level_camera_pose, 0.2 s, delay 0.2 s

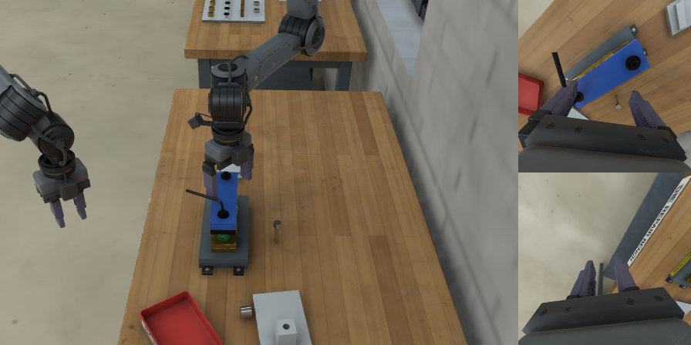R -380 820 888, 0 100 0, 81 0 58, 36. L -49 803 984, 1 100 0, 70 0 71, 94. Base. Camera 963, 1 62 79, 100 -2 0
R405705472500600500581500558036 L488701496501600500570500571094 B500500500

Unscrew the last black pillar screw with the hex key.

L492700479500600499583500555094
